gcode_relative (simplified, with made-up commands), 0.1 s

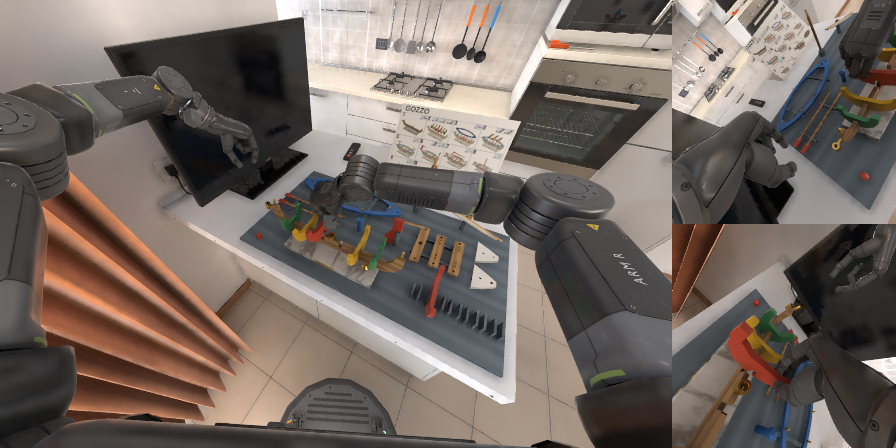R 528 51 1031, 26 -12 -96, 45 89 1, 6, tips 15 35 124, 24 55 125, 6 56 125, -10 42 56, -22 42 51. L 636 294 1133, 0 -1 -100, -59 80 -1, 13, tips 15 -27 124, 16 -67 126, 6 -43 74, -10 -40 66, -22 -39 60. Base. Head 3 47. Camera 74 6 1485, 68 3 -73, 5 -100 0

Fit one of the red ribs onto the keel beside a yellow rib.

T1 G91 G1 X0.2 Y-0.1 Z-3.6 A0.0 B0.0 C0.0 S0.0
